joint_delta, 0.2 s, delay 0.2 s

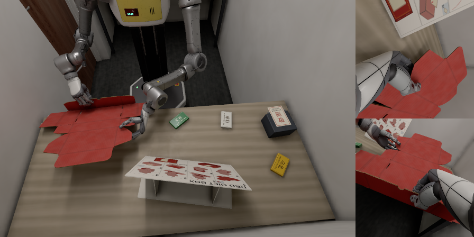R joints -17 26 3 133 39 -65 12, 447 -334 31, 13 31 -94, 98 8 17, 0, tips 18 47 131, 22 60 134, 6 60 134, -12 61 130. L joints 32 12 -45 90 26 -41 134, 684 -124 94, 19 -98 -7, -67 -18 72, 28, tips 15 -31 133, 24 -73 135, 6 -76 135, -11 -76 131. Torso joints 731. Base. Camera 1085 110 899, -48 4 -88, 9 100 -1

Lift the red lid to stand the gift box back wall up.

R501499499499496498502500t501532482i499478489m499489494r501496498 L546487486455595514469495t500500501i500505500m500506500r500507500 B500500500
